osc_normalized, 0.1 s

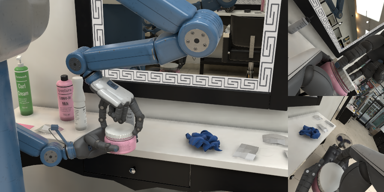R 170 -376 166, 1 1 -100, 0 -100 -1, 100, tips 22 6 177, 34 127 178, 9 128 178, -14 61 79, -31 60 72. L 165 -390 117, -24 -96 14, -97 24 -7, 108, tips 22 -3 179, 29 -140 179, 6 -126 179, -17 -132 172, -39 -129 154. Camera -983 -801 746, 90 26 -35, 27 -96 -1

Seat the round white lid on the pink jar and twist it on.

[0.000, 0.000, 0.000, 0.000, 0.000, 0.000, -0.48, 0.000, 0.000, 0.000, 0.000, 0.000, 0.000, 0.000, 0.000, 0.000, 0.000, 0.000, 0.000, 0.000, 0.000, 0.000, 0.000, 0.000, 0.000, 0.000, 0.000, 0.000, -0.37, 0.000, 0.000, 0.000, 0.000, 0.000, 0.000, 0.000, 0.000, 0.000, 0.000, 0.000, 0.000, 0.000, 0.000, 0.000]
